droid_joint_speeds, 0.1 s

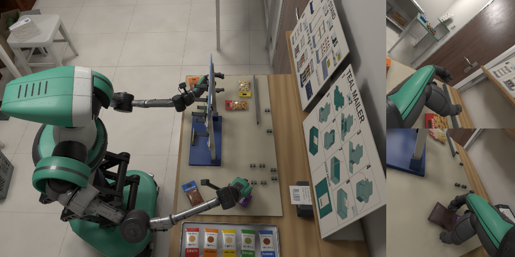R joints 74 25 -42 60 73 -73 -39, 682 -139 825, 0 2 -100, 53 85 2, 60, tips 15 8 124, 24 83 125, 6 83 125, -10 41 66, -21 39 59. L joints 19 27 -9 114 133 60 -27, 624 364 940, 100 1 0, 1 -100 -2, 65, tips 15 -6 124, 24 -86 125, 6 -87 125, -10 -41 66, -21 -39 59. Torso joints 167. Base. Camera 627 -689 2079, -9 57 -82, 100 5 -7

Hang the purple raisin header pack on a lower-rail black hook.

[0.00, 0.00, 0.00, 0.00, 0.00, 0.00, 0.00, 0.46, 0.000, 0.000, 0.000, 0.000, -0.016, 0.000, 0.000, -0.017, 0.000, 0.000, 0.000, 0.000, 0.000, 0.000, 0.000, 0.00, 0.00, 0.00, 0.00, 0.00, 0.00, 0.00, 0.32, 0.000, 0.000, 0.000, 0.000, 0.000, 0.000, 0.000, 0.000, 0.000, 0.000, 0.000, 0.000, 0.000, 0.000, 0.000, 0.000, 0.000, 0.000, 0.00]
